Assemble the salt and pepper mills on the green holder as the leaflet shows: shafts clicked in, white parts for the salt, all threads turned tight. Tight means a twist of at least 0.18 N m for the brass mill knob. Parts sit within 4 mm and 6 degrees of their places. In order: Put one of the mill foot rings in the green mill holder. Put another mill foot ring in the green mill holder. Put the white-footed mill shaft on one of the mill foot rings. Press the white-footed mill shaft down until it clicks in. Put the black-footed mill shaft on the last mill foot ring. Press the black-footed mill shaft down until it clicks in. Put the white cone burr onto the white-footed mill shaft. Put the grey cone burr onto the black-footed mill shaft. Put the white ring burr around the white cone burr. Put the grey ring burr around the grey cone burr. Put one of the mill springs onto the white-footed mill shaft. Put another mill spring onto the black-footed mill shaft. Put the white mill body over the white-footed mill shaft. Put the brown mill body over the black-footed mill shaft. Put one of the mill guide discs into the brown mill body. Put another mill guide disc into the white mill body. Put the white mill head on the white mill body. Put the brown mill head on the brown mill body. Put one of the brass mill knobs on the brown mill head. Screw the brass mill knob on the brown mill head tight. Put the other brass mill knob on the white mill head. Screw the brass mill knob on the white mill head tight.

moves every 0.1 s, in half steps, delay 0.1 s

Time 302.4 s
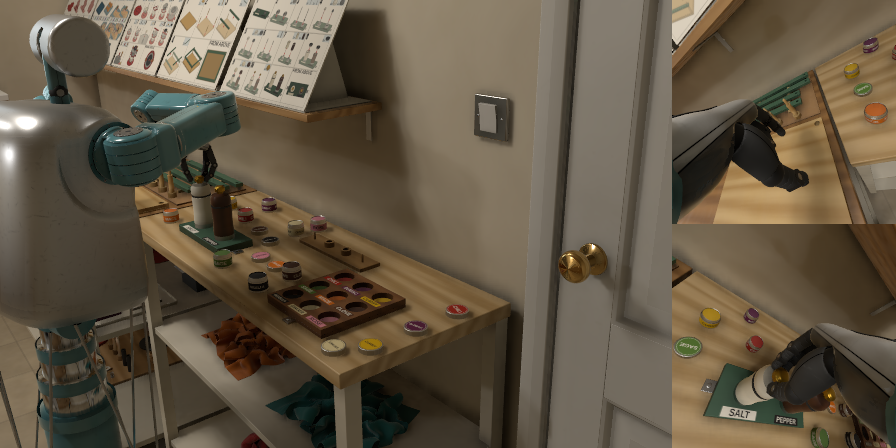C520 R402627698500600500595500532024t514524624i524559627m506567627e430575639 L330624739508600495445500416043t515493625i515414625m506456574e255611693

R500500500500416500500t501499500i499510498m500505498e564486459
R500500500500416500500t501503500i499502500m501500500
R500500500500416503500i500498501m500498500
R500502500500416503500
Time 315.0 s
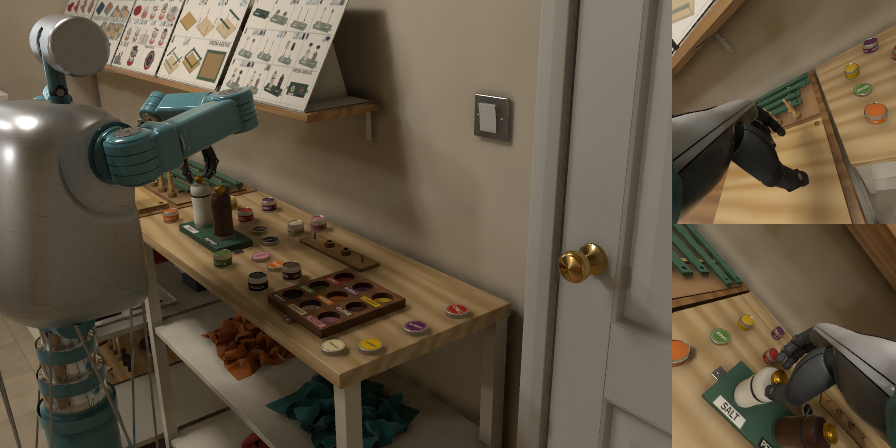C520 R402627698500600500567500574036t515521625i524573625m506572625e440573634 L330623739509600495445500416043t515493625i515414625m506456574e255611693

R500500500500420500500i500499500
R500500500501448502500
hold
R500500500
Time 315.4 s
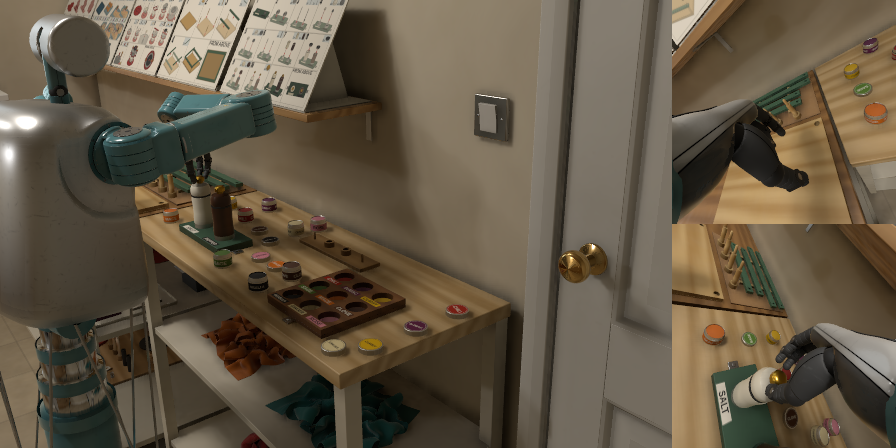C520 R402627698500600500527500596034t515522624i524572625m506572625e450574626 L330623739508600495445500416043t515493625i515414625m506456574e255611693

hold
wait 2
R500502500t500502500i500498500m500497500
R500504500t500504500i500496500m500495500
Ri500496500m500495500
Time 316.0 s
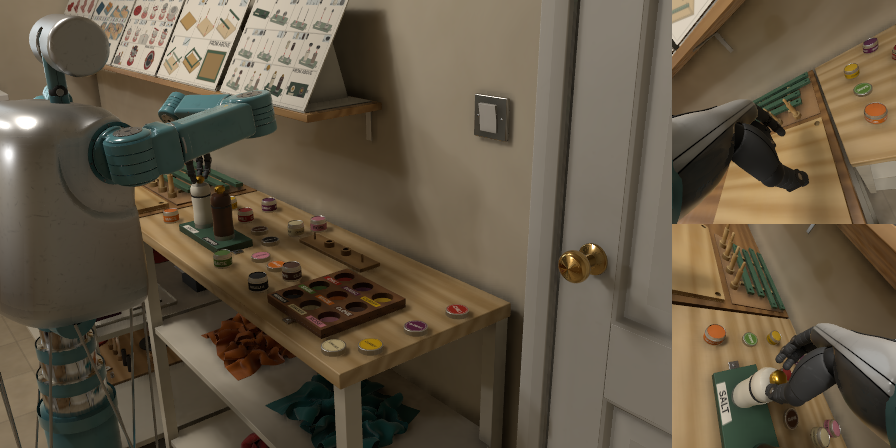C520 R402627698500600500527500596033t515523624i524571625m506571625e451574626 L330623739508600495445500416043t515493625i515414625m506456574e255611693

Rt500499500i500496500m500495500
Ri500496500m500495500
Ri500496500m500495500
Ri500496500m500494500
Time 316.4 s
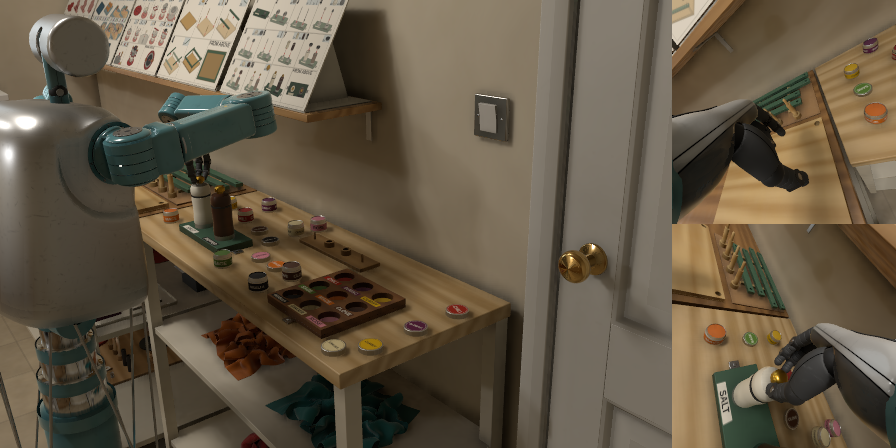C520 R402627698500600500527500596027t515523624i524566625m506564626e451574626 L330623739508600495445500416043t515493625i515414625m506456574e255611693

Ri500496500m500494500
R499502498i500495500m500499499
R499504498499502498500i500495500
R499504498499514498500i500495500
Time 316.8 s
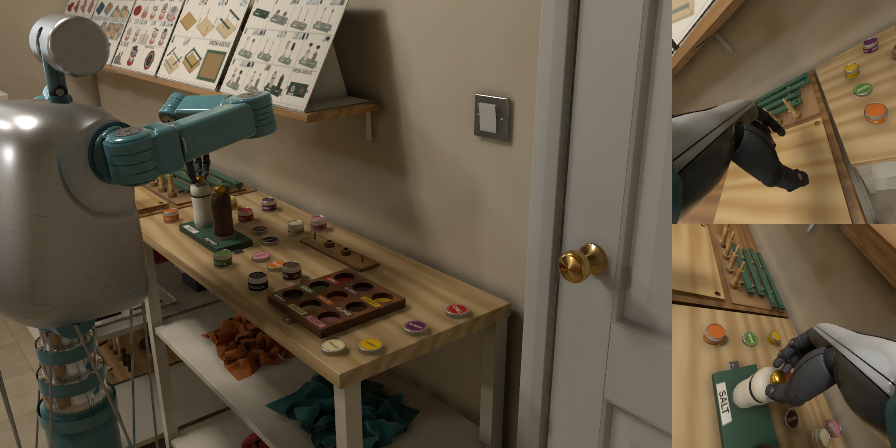C520 R402627698500600500527500596023t515522624i524561625m506561626e451574626 L330624739508600495445500416043t515493625i515414625m506456574e255611693

R500502500500530500500i500495500e482490513
R500500500500536500500i500495500m500499500
R500500500500538500500i500495500m500499500
R502500499500536500500t500505499i499498499m500498499
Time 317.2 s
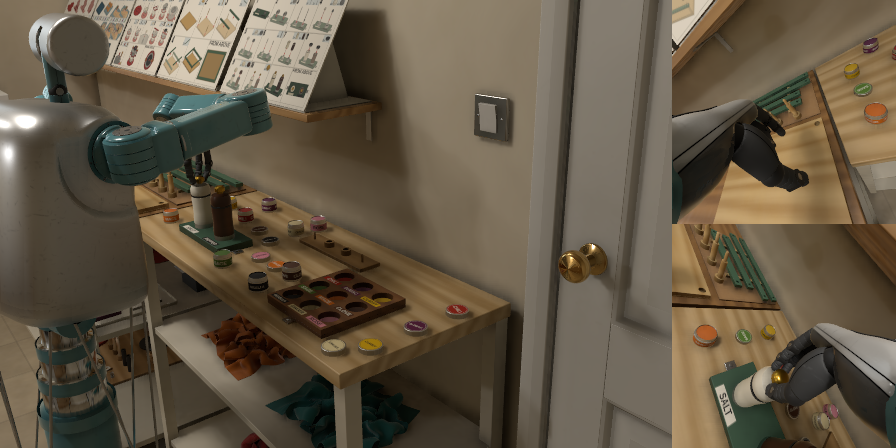C520 R402628698500600500543500590021t515523624i524556626m506562625e447573628 L330623739508600495445500416043t515493625i515414625m506456574e255610693

R499500498500532500500t501514497i498495497m500494497
R499500498500526500500t502522494i497491495m499490495
R500500497500522500500t502521494i497490496m499488495
R502498499i498490496m499487495
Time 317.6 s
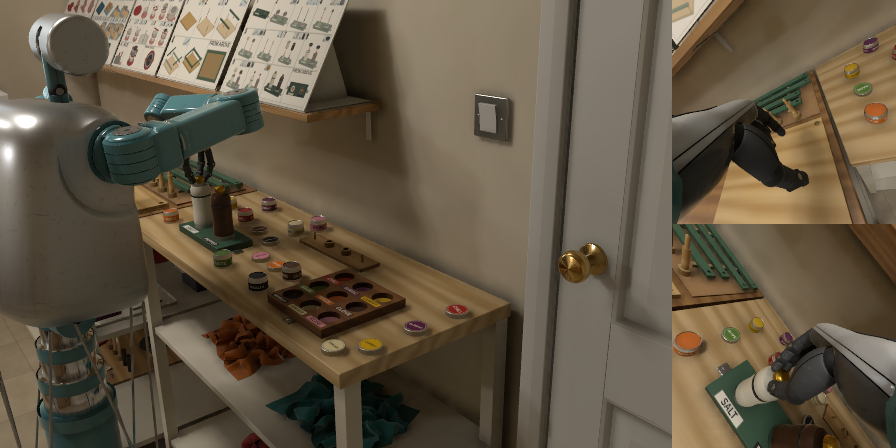C520 R402628698500600500563500578014t515528623i524554625m507562625e443573632 L330624739508600495445500416043t515493625i515414625m506456574e255611693

Ri498489496
Rt502520494i498489496m499486495
Rm499486494
hold
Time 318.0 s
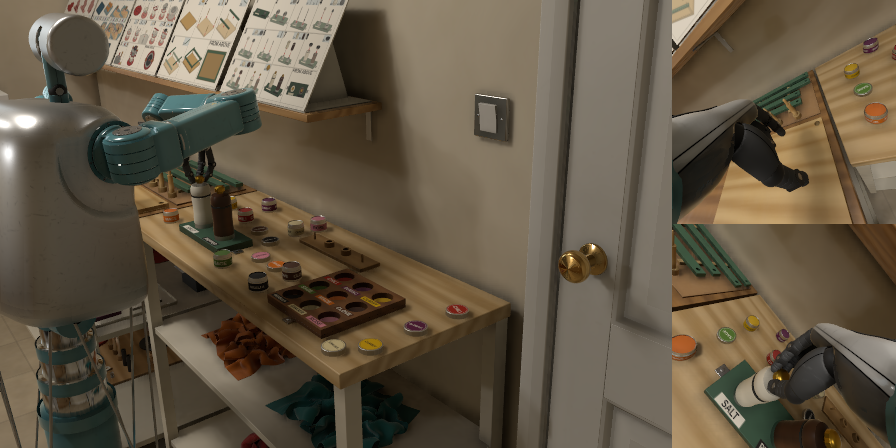C520 R402628698500600500567500574013t516529624i524552625m506562625e442574633 L330624739508600495445500416043t515493625i515414625m506456574e255610693

Rt501510497i498495498m500493497
R500498497t500499500i500501500m501500500
Ri500501500m500501500
R500498497500500500500t500499500i500501500m500501500
Rt500498500i500501500m500502500
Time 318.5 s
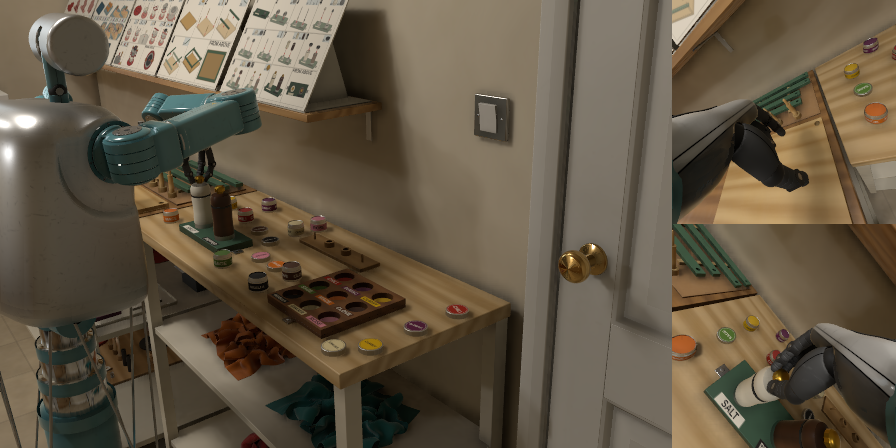C520 R402628698500600500567500574017t516527624i524555625m506564626e442573633 L330624739508600495445500416043t515493625i515414625m506456574e255611693

Rt500497499i500502499m500502499
R500498500t500492500i500514499m500508499
R500496500t500494500i500518499
R500494500500488500500t500498501i499516500m500505500
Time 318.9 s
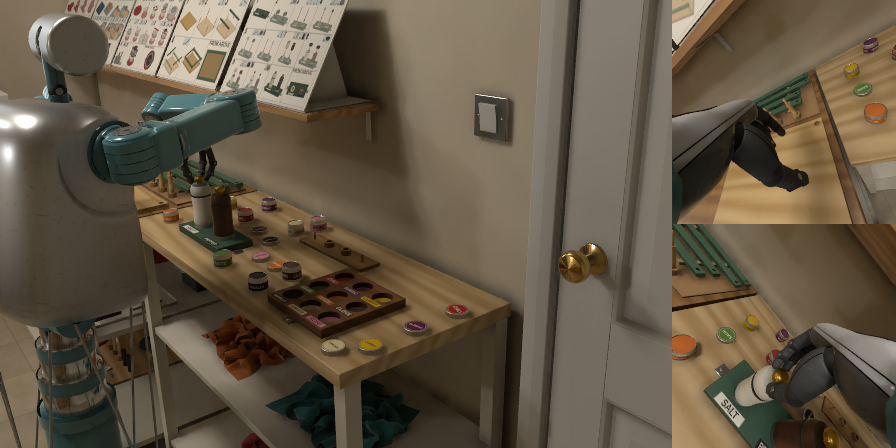C520 R402628698500600500567500574029t516522623i525563625m506569625e442573633 L330623739508600495445500416043t515493625i515414625m506456574e255611693

R500496500500464500500i499506501m500501500
R501500502500448500500i499500501
R500502500500442500500e539496468
R500500500500454500500i500498500
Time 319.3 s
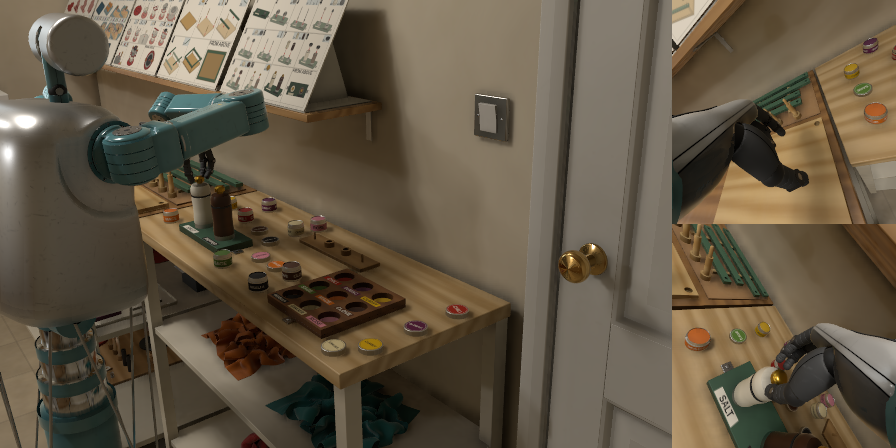C520 R402627698500600500545500589035t516522624i524573626m506572625e446573629 L330623739508600495445500416043t515493625i515414625m506456574e255611693

R500498500500478500500
hold
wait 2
R500502500t499505500i500495500m500495500
R500504500
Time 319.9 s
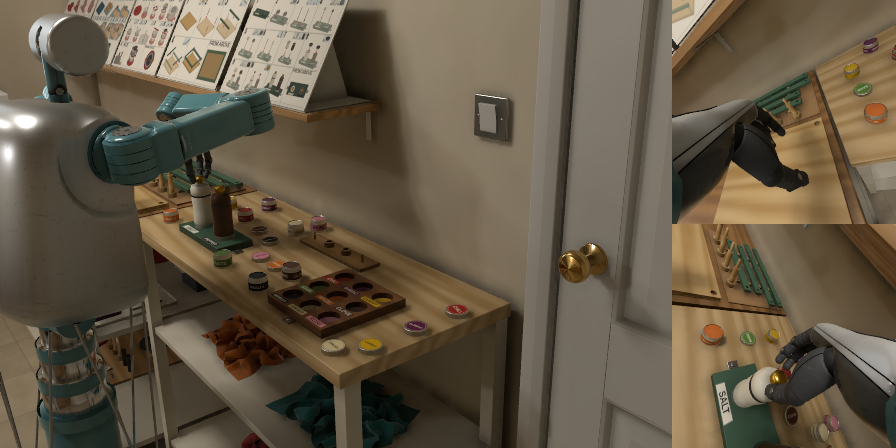C520 R402627698500600500531500595035t516522624i524571626m506572625e450573626 L330623739508600495445500416043t515493625i515414625m506456574e255611693

Ri500494500m500495500
Rt500499500i500494500m500495500
Ri500494500m500495500
Ri500494500m500495500
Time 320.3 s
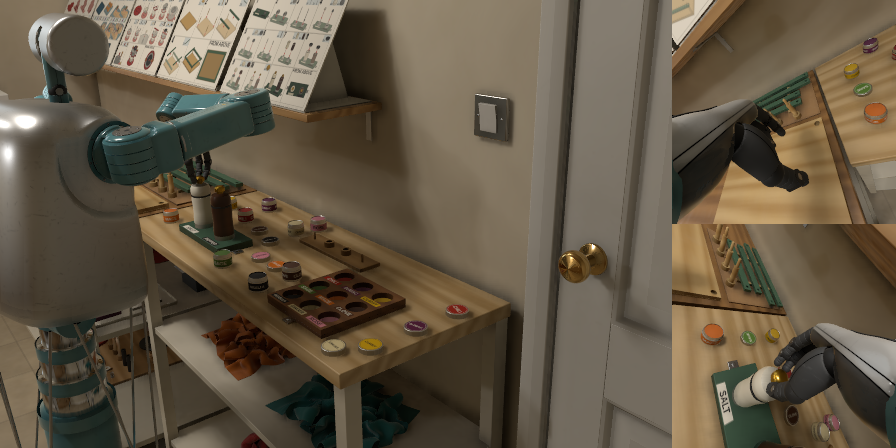C520 R402627698500600500531500595025t515525624i524564626m506566625e450573626 L330623739508600495445500416043t515493625i515414625m506456574e255611693

Ri500494500m500495500
Ri500494500m500495500
R500502500i500494500m501500500
R499504498500502500500i500494500
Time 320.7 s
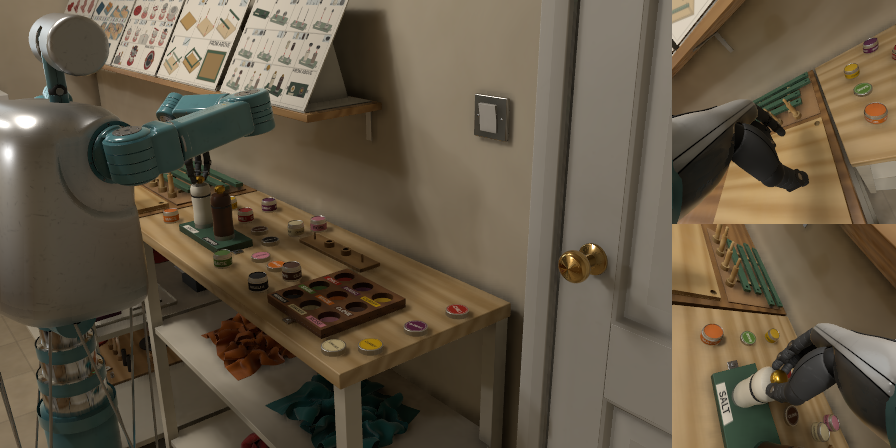C520 R402627698500600500531500595021t515523624i524557626m506561626e450573626 L330623739508600495445500416043t515493625i515414625m506456574e255611693

R499504498500514500500t501507499i499497499m500496498
R500502500500526500500t501516497i498494497m499491497
R502502499500532500500t502523494i497490495m499487495
R502500499500534500500t502523493i498489495m499487494
